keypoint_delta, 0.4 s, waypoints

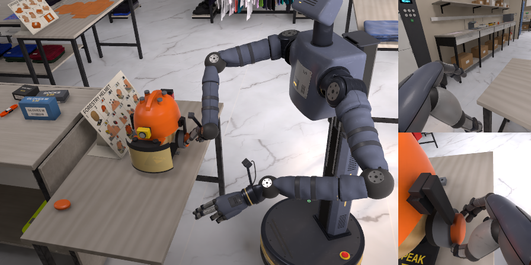R -145 1071 1452, -69 70 18, 35 10 93, 51, tips 15 12 124, 24 80 126, 6 76 125, -10 41 64, -21 39 58. L -55 965 896, -63 74 25, 70 40 59, 88, tips 15 4 125, 24 -98 126, 7 -99 125, -10 -40 66, -21 -39 59. Base. Camera 1163, -5 58 81, 100 9 0

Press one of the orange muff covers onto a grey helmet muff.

R500501500512504531488497468t503529494i499485497m499488496r500500498l500501498 L500500500503502503497498498t500501500i500500500m500500500r500500500l500500499 B500500500
